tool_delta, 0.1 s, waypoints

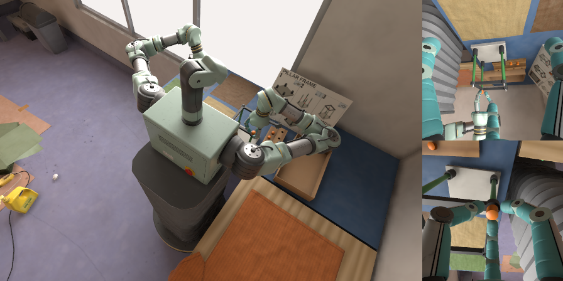R 270 856 594, 0 100 0, -85 0 -52, 27, tips 0 -22 147, 19 11 147, -19 11 147. L 39 825 914, 38 84 -39, 33 27 91, 142, tips 0 82 147, 71 -41 147, -71 -41 147. Base. Camera 1875, 6 85 53, 100 -7 0

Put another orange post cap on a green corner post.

R500500500499500501501t500500500i500500500m500500500 L500500500500501501500 B500500500
